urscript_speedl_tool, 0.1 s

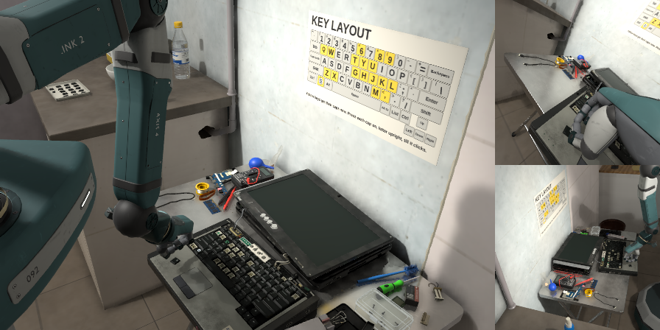R -166 639 690, -13 98 12, 63 -1 78, 0, tips 17 39 107, 19 53 108, 7 43 74. Base. Camera 695, 0 51 86, 100 0 0

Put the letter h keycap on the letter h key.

speedl(in_tool([-0.070, 0.005, -0.014, -0.12, 0.04, 0.25]), a=5)
rq_move(219)
set_thumb([0.000, -0.010, 0.011])
set_index([0.000, 0.000, 0.000])
set_middle([0.000, 0.000, 0.000])
set_base([0.000, 0.000, 0.00])
